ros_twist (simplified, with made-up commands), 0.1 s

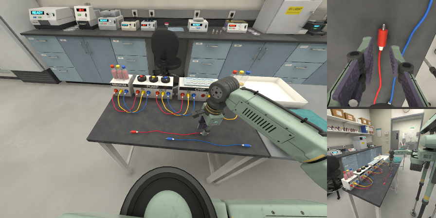R 545 -164 44, 0 0 -100, -98 -18 0, 24. Base. Head 5 47. Camera 235 7 509, 68 6 -73, 9 -100 0

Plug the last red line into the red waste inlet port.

twist: {linear: {x: -0.001, y: -0.002, z: -0.056}, angular: {x: 0.00, y: 0.00, z: -0.23}}
gripper: {position: 0.024}
cmd_vel: {linear: {x: 0.000, y: 0.000}, angular: {z: 0.00}}
head: {pan: 0.00, tilt: 0.00}
